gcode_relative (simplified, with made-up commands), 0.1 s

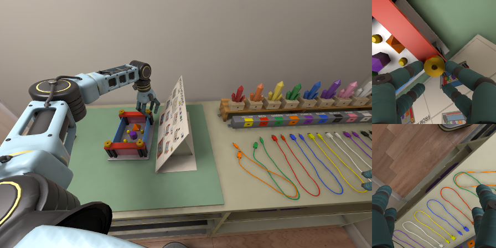R 431 -339 274, 0 0 -100, 24 97 0, 112, tips 19 -66 131, 19 66 131, -19 66 131, -19 -66 131. L 552 458 118, 0 0 -100, 97 -26 0, 27, tips 19 21 132, 19 -22 131, -19 -21 131, -19 21 131. Base. Head 27 45. Camera 126 37 604, 63 32 -71, 45 -89 0

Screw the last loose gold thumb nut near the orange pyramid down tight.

T2 G91 G1 X-3.1 Y1.9 Z-0.4 A0.0 B0.0 C-10.3 S10.1
T2 M100 (index) 0.0 1.3 -0.5
T2 M100 (middle) 0.0 1.0 -0.5
T2 M100 (ring) 0.0 -1.4 -0.5
